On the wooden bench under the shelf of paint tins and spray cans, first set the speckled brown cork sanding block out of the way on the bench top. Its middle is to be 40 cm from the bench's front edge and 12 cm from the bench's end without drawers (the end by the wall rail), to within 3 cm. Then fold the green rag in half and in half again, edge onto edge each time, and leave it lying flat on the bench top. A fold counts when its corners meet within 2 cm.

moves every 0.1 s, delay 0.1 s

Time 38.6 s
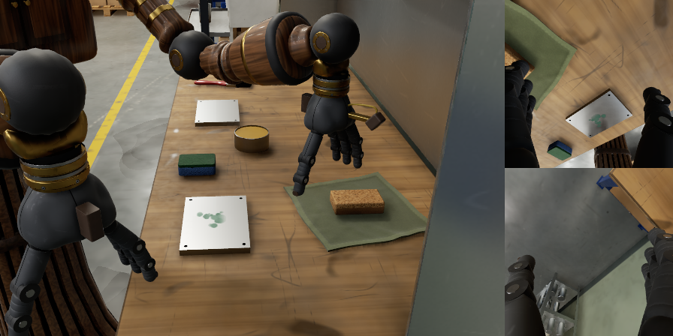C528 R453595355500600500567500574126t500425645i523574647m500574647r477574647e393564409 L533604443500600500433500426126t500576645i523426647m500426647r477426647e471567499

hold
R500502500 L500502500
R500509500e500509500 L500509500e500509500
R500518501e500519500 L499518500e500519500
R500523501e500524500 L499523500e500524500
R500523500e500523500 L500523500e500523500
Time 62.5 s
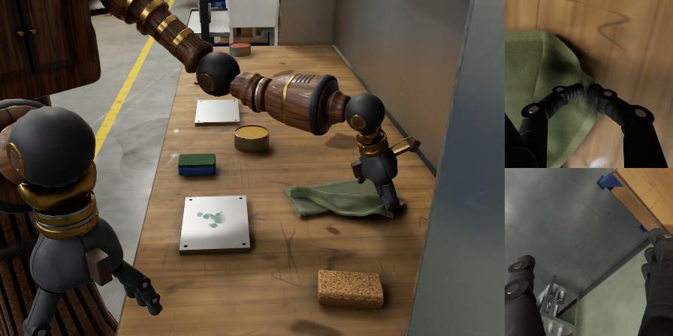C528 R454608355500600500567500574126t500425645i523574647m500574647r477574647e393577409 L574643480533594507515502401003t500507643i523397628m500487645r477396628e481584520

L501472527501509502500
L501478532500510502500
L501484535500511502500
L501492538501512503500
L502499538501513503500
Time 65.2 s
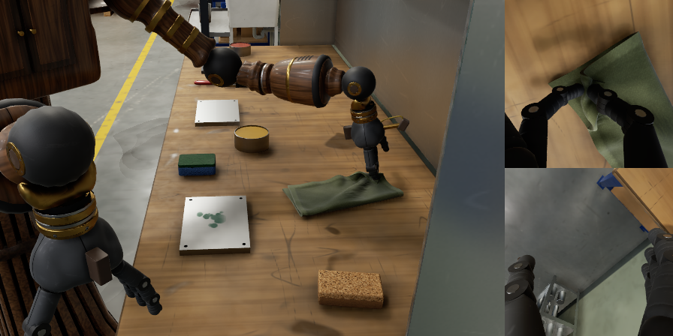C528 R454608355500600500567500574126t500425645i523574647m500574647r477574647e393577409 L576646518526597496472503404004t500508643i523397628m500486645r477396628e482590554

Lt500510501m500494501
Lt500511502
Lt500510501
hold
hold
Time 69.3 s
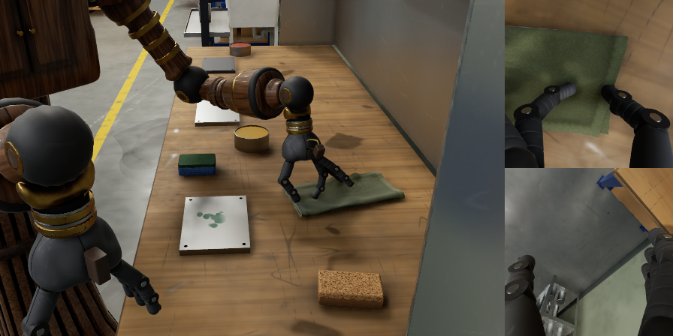C528 R453608355500600500567500574126t500425645i523574647m500574647r477574647e393577409 L531648496511597476405503469029t500524644i523397628m500477646r477396628e461605566

hold
Lt500493501m500504501
Lt500494501
Lt500493501m500505500
Lt500492500m500506499
Lt500491499m500507499
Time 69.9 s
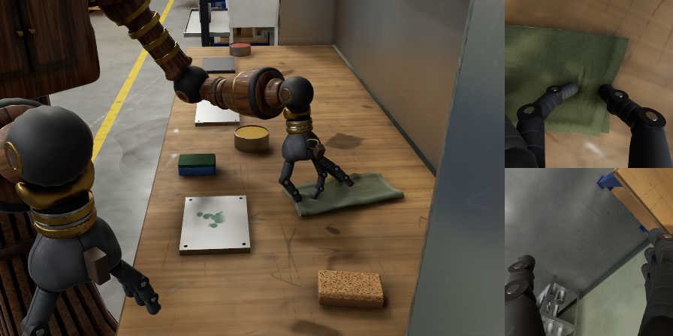C528 R453608355500600500567500574126t500425645i523574647m500574647r477574647e393577409 L531648496511596476405503468023t500520645i523397628m500480647r477396628e461605566

Lt500491499
Lt500491498m500506499
Lt500492499m500506499
Lm500507499
hold
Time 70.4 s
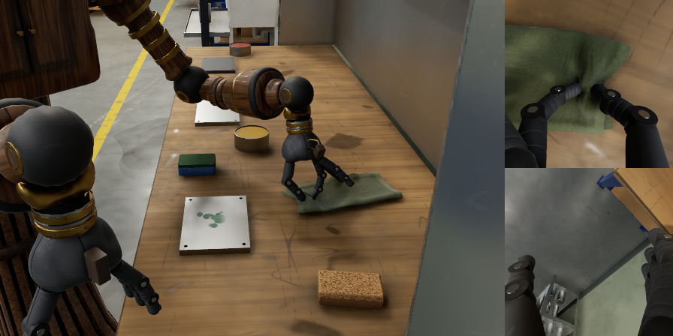C528 R453608355500600500567500574126t500425645i523574647m500574647r477574647e393577409 L532648496511596476405503468010t500511644i523397628m500484647r477396628e461605566

hold
Lm500508498
L500502501
L503493502
L507482503500501501500
L513471504500502500500m500508498
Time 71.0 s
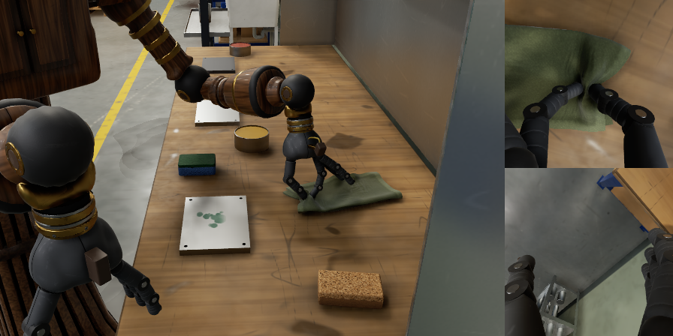C528 R454608355500600500567500574126t500425645i523574647m500574647r477574647e393578409 L532646497511597477405503468006t500509644i523397628m500485648r477396628e462605566

L519465506500502500500m500508497
L526466508500503500500
L531471510500504500500m500509497
L536479512500504500500
L540488514500504500500
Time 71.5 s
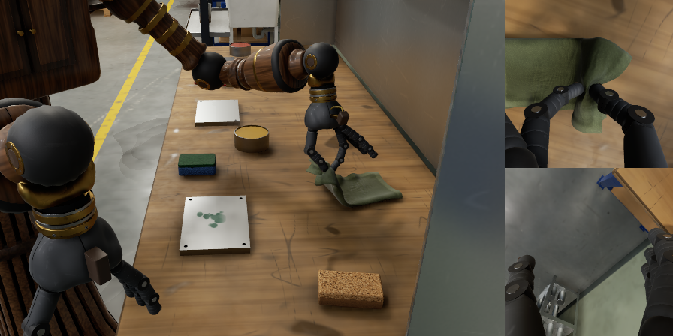C528 R453608355500600500567500574126t500425645i523574647m500574647r477574647e393577409 L546630501510597476404503474006t500509645i523397628m500486648r477396628e473596567

L540501514500504500500
L537511512500504499500
L527516509500503499500
L517515506500502499500
L508509503
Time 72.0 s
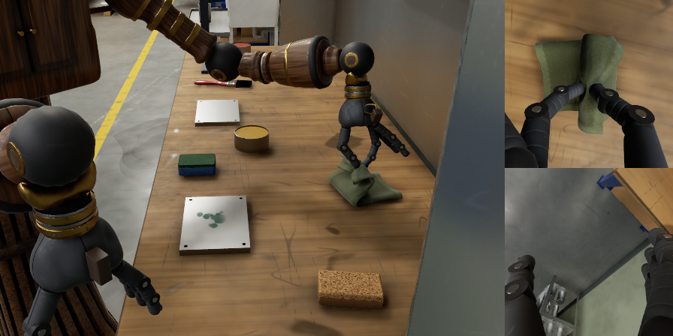C528 R454608355500600500567500574126t500425645i523574647m500574647r477574647e393578409 L564633507507597475402502480005t500510645i523397628m500487648r477396628e483588560

hold
hold
L499500500
hold
hold
L503507502500501500500
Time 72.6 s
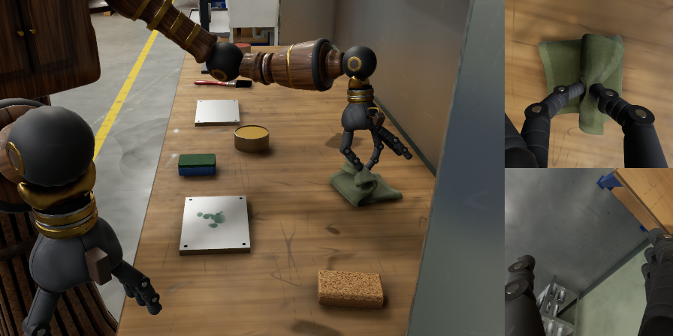C528 R454608355500600500567500574126t500425645i523574647m500574647r477574647e393577409 L565634508508597475402503481005t500510645i523397628m500487648r477396628e483588559

L508516504
L510520505
L510519504500501500500
L507512503
hold
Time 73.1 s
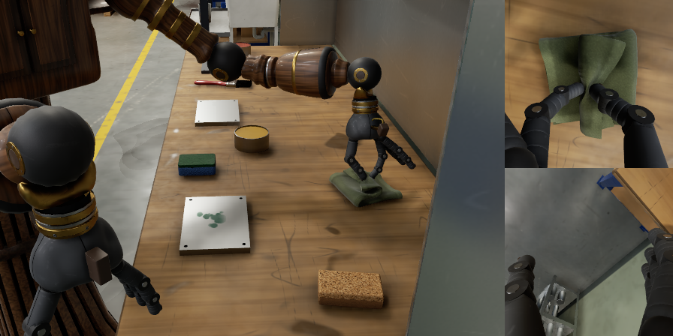C528 R454608355500600500567500574126t500425645i523574647m500574647r477574647e393577409 L569642510507597475402503482005t500510645i523397628m500487648r477396628e485586555

hold
hold
hold
Lt500506499m500496499
hold
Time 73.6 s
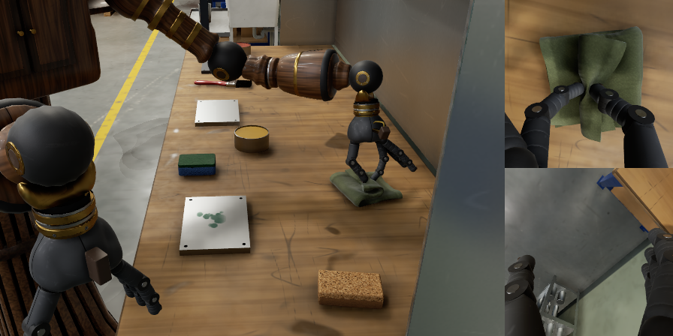C528 R454608355500600500567500574126t500425645i523574647m500574647r477574647e393577409 L570643510507597475402503483005t500510645i523397628m500487648r477396628e485586554

Lt500507499
Lt500509500m500496499
Lt500510501m500495500
Lt500509501m500494500
hold
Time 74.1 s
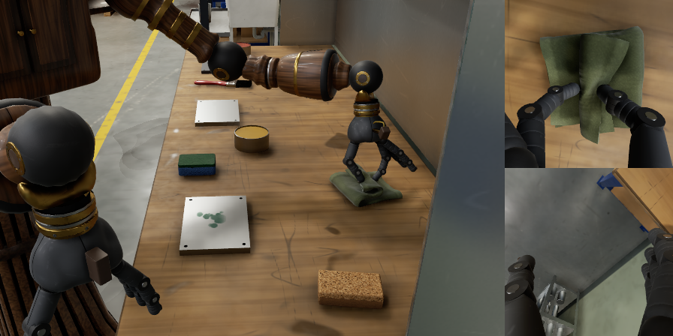C528 R454608355500600500567500574126t500425645i523574647m500574647r477574647e393577409 L570643510507597475402503483022t500520644i523397628m500480646r477396628e485586554

hold
Lm500499500
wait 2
L500486500500500499500
L502473499501499498500
L507474496502498494500
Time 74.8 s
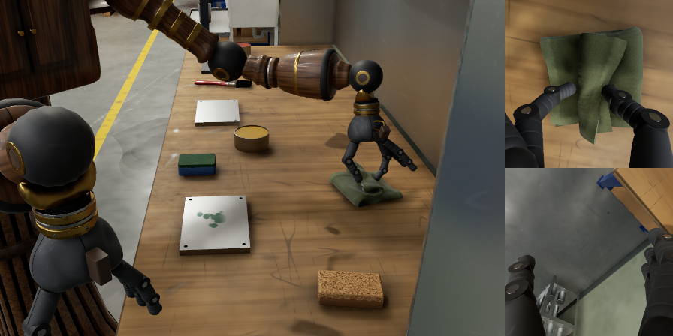C528 R454608355500600500567500574126t500425645i523574647m500574647r477574647e393577409 L570641510508596475402503482030t500524645i523397628m500477647r477396628e485586555

L512483493503497489500
L515492491503496486500
L516498490503495485500
L515500490504496485500
L515500491504496485500
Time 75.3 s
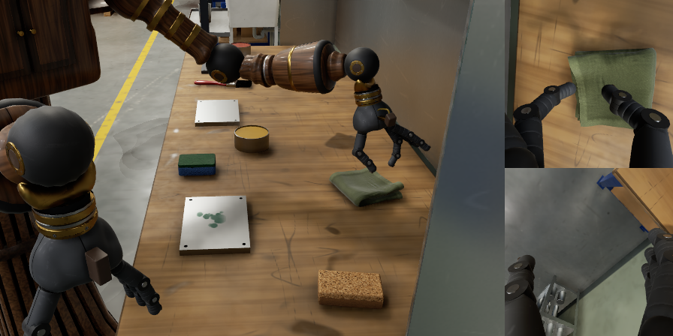C528 R454608355500600500567500574126t500425645i523574647m500574647r477574647e393577409 L577633506528594481406524477030t500524645i523397628m500477647r477396628e484588554

L515500491503496486500
L513500492503496487500
L510500493503497490500
L507500496502498493500
L503499498501499496500
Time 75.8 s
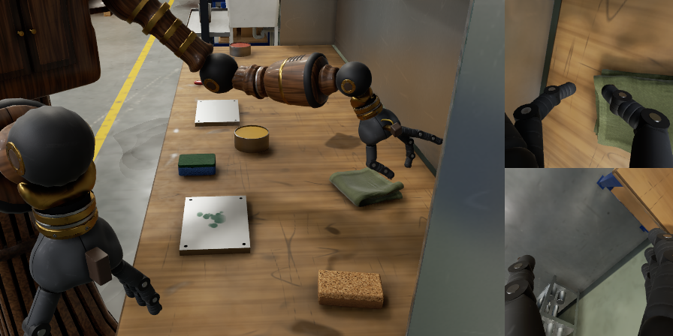C528 R454608355500600500567500574126t500425645i523574647m500574647r477574647e393577409 L585633502551585490416547473030t500524645i523397628m500477647r477396628e480592549

hold
hold
hold
L500508500
L500516500
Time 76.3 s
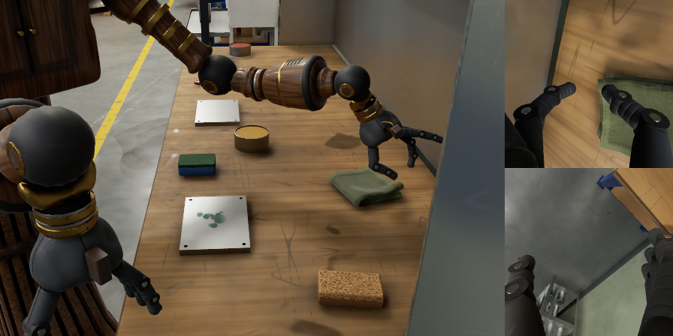C528 R454608355500600500567500574126t500425645i523574647m500574647r477574647e393577409 L586633501554584491418550473030t500524645i523397628m500477647r477396628e479593548

L500519500
L500517501
L499516500
L499514500
L499508500
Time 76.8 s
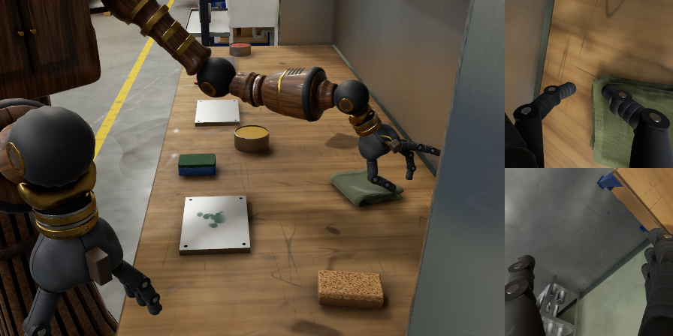C528 R454608355500600500567500574126t500425645i523574647m500574647r477574647e393577409 L586642501554584491418550473030t500524645i523397628m500477647r477396628e478594546

hold
L500502501
hold
hold
L500493501
L500480501
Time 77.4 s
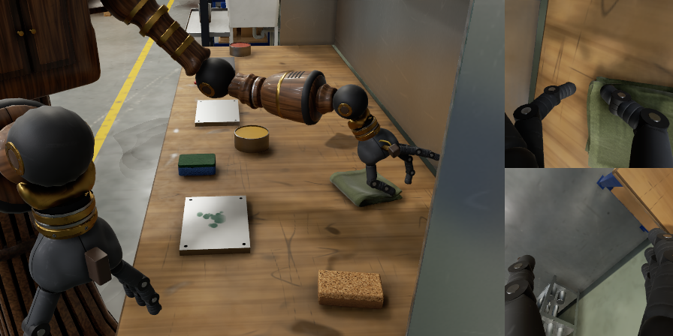C528 R453608355500600500567500574126t500425645i523574647m500574647r477574647e393577409 L586644501554584491418550473028t500523644i523397628m500477647r477396628e478594546

L493471503499500502500
L482467506499500504500
L472468511499499507500
L464470514498499510500
L461472515497500511500
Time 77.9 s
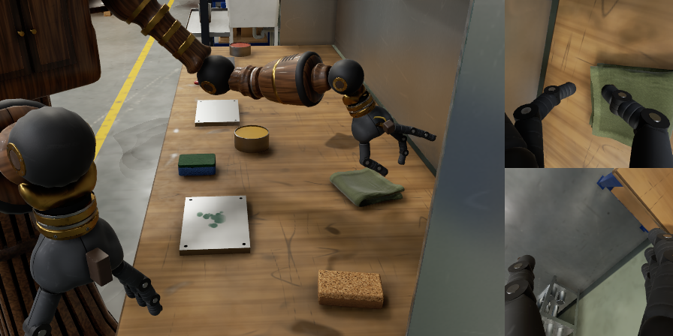C528 R454608355500600500567500574126t500425645i523574647m500574647r477574647e393577409 L579630504549587490415545472030t500524645i523397628m500477647r477396628e478594554

L460473515498500511500
L461474515498500511500
L463475514498500510500
L470480511498500509500
L478485508499500507500
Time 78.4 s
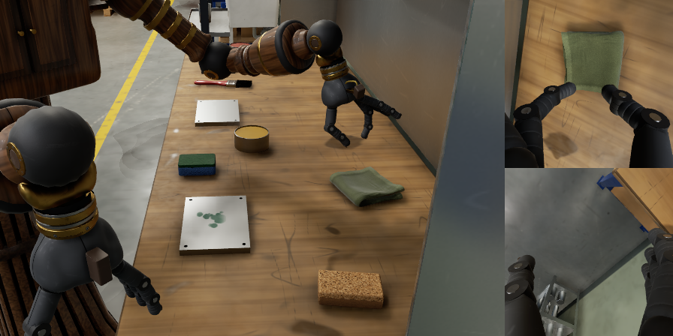C528 R454608355500600500567500574126t500425645i523574647m500574647r477574647e393577409 L558616511533593486409528470030t500524645i523397628m500477647r477396628e478590573

L487491505
L495496502500500502500
L499499500
hold
hold
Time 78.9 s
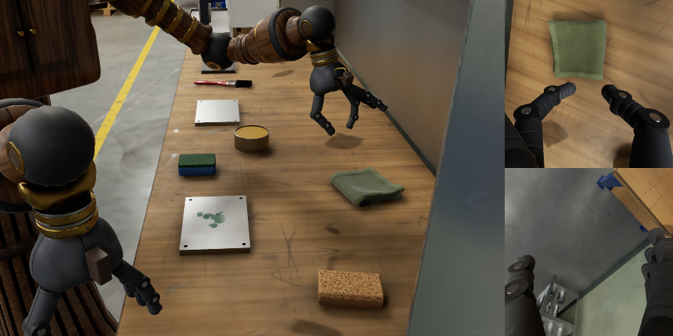C528 R454608355500600500567500574126t500425645i523574647m500574647r477574647e393577409 L551612514526595485407521469030t500524645i523397628m500477647r477396628e478586579

L506504503500500499500
L515512507500500497500
L523521511501500495500
L530526514501500494500
L533529516501500493500
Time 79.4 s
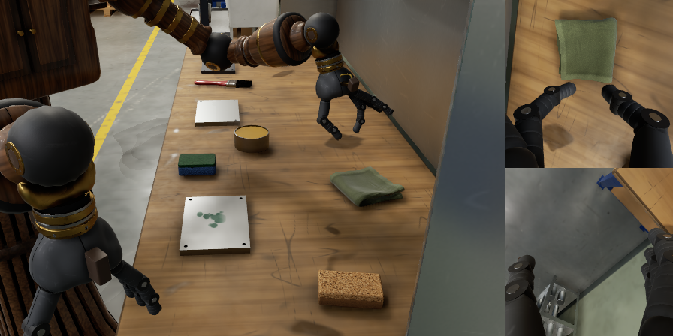C528 R453608355500600500567500574126t500425645i523574647m500574647r477574647e393577409 L557617516530594486408525470030t500524645i523397628m500477647r477396628e478587579

L534530516501500492500
L533529515501500492500
L531526514501501492500
L524523512501501494500
L515520508500500496500
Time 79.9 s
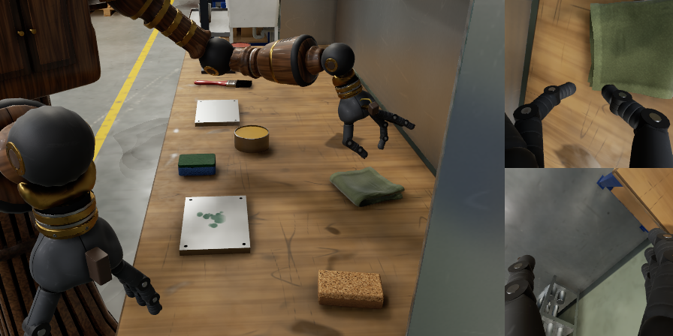C528 R454608355500600500567500574126t500425645i523574647m500574647r477574647e393577409 L575633525542590488412537471030t500524645i523397628m500477647r477396628e477589575

L508517504500499497500
L503515501
L500515500
L500515500
L500511500
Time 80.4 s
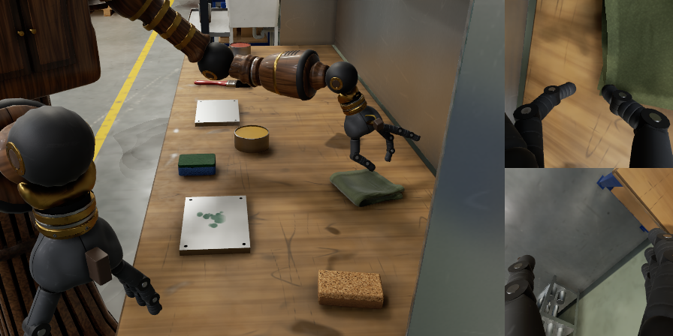C528 R454608355500600500567500574126t500425645i523574647m500574647r477574647e393577409 L580643527545588488413541471030t500524645i523397628m500477647r477396628e477591572

hold
hold
L500503501
hold
L500495501
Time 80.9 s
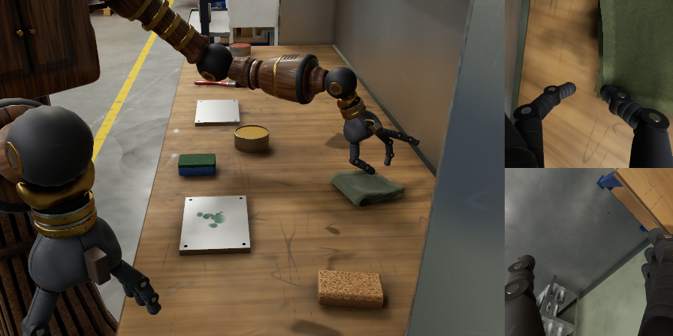C528 R453608355500600500567500574126t500425645i523574647m500574647r477574647e393577409 L580645527546588488413541471028t500523644i523397628m500477647r477396628e476592571

L500483501
L495473498500500501500
L487467494500500503500
L477467490499500505500
L470469487498500506500
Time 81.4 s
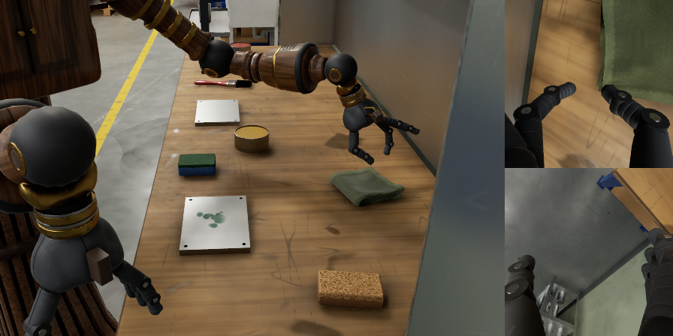C528 R454608355500600500567500574126t500425645i523574647m500574647r477574647e393577409 L577635526544589488413539470030t500524645i523397628m500477647r477396628e477590575

L466471485498500507500
L465471484499500508500
L466472484499500508500
L469474486498500507500
L475479489499500506500
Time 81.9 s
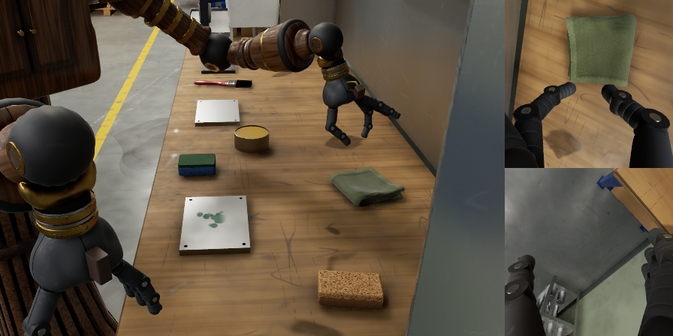C528 R454608355500600500567500574126t500425645i523574647m500574647r477574647e393577409 L560619517533593486409527469030t500524645i523397628m500477647r477396628e477587580

L482485492499500504500
L489491495499500503500
hold
hold
hold
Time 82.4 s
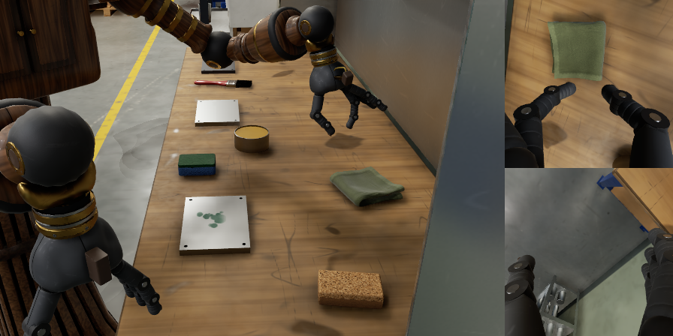C528 R454608355500600500567500574126t500425645i523574647m500574647r477574647e393577409 L551612514527595484407521469030t500524645i523397628m500477647r477396628e478586580

hold
hold
hold
hold
hold
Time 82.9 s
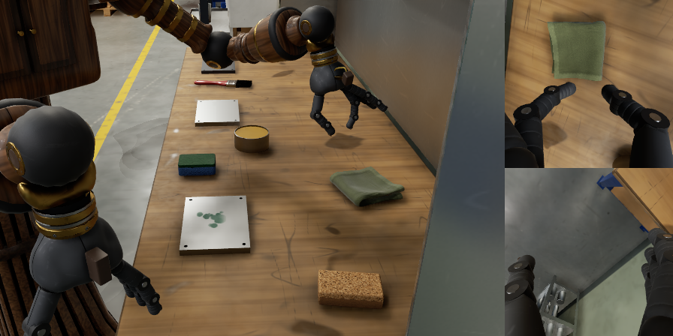C528 R454608355500600500567500574126t500425645i523574647m500574647r477574647e393577409 L551612514526595484407521469030t500524645i523397628m500477647r477396628e478586580

hold
hold
hold
hold
hold
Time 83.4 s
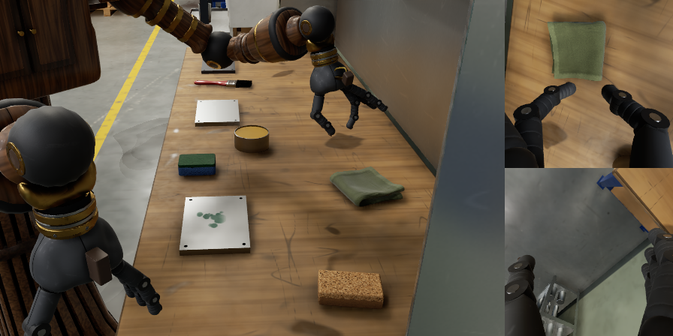C528 R454608355500600500567500574126t500425645i523574647m500574647r477574647e393577409 L551612514526595484407521469030t500524645i523397628m500477647r477396628e478586580

done
